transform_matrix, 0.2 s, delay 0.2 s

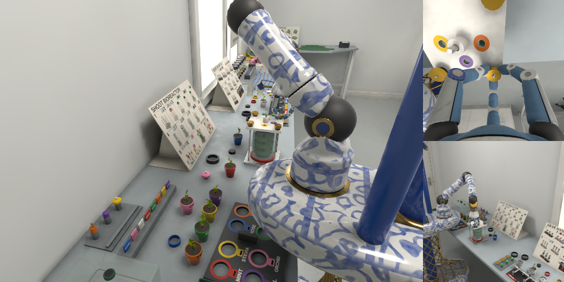R 245 -369 193, 0 0 -100, -38 -92 -1, 19, tips 0 -17 145, 14 11 145, -16 9 146. Base. Camera 60 607 602, 40 -78 -48, -89 -45 -2
matrix: 0.923 -0.384 0.005 0.245 -0.384 -0.923 0.005 -0.369 0.003 -0.006 -1.000 0.193; gripper: 0.019; thumb: 0.000 -0.017 0.145; index: 0.014 0.011 0.145; middle: -0.016 0.009 0.146
base: 0.000 0.000 0.000

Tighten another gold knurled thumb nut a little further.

matrix: 0.905 -0.426 0.005 0.244 -0.426 -0.905 0.004 -0.369 0.002 -0.006 -1.000 0.194; gripper: 0.017; thumb: 0.000 0.009 0.130; index: -0.021 -0.003 0.119; middle: 0.016 -0.013 0.119
